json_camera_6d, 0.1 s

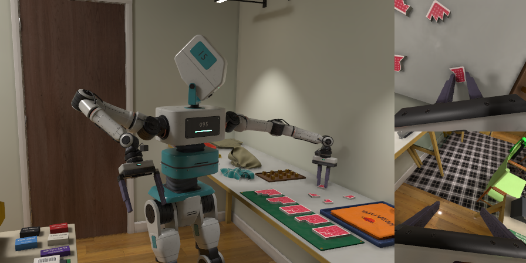R -186 272 1348, 31 89 -32, -82 9 -56, 128. L 727 310 2122, -6 99 13, -75 -13 65, 32. Base. Camera 664, 2 -99 -17
{"right": {"position": [-0.186, 0.272, 1.348], "rotation": [0.475, -0.439, -0.763, -0.823, 0.085, -0.561], "gripper": 0.128}, "left": {"position": [0.727, 0.310, 2.122], "rotation": [-0.662, 0.060, -0.747, -0.747, -0.128, 0.652], "gripper": 0.032}, "base": [0.000, 0.000, 0.000]}

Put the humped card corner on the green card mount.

{"right": {"position": [-0.186, 0.272, 1.348], "rotation": [0.475, -0.439, -0.763, -0.823, 0.085, -0.561], "gripper": 0.128}, "left": {"position": [0.723, 0.285, 2.106], "rotation": [-0.656, 0.062, -0.753, -0.753, -0.126, 0.646], "gripper": 0.022}, "base": [0.000, 0.000, 0.000]}
